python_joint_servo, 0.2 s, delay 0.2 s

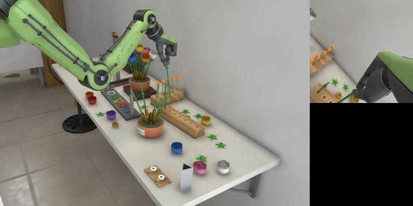R joints 34 8 95 -89 -1, 639 -230 1133, 6 -12 -99, 100 -6 7, 0, tips 15 36 125, 17 51 125, 7 44 63, -10 43 56. Torso joints 881. Base. Camera -199 -951 1492, 65 61 -45, 69 -72 2
arm.servo_j([0.598, 0.133, 1.665, -1.547, -0.014])
arm.gripper.move(0.000)
arm.move_thumb(0.015, 0.036, 0.125)
arm.move_index(0.017, 0.051, 0.125)
arm.move_middle(0.007, 0.044, 0.063)
arm.move_ring(-0.010, 0.043, 0.056)
torso.move(0.881)
base.move(0.000, 0.000, 0.000)

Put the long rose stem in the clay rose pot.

arm.servo_j([0.438, 0.227, 2.065, -1.802, 0.277])
arm.move_thumb(0.018, 0.051, 0.120)
arm.move_index(0.018, 0.043, 0.122)
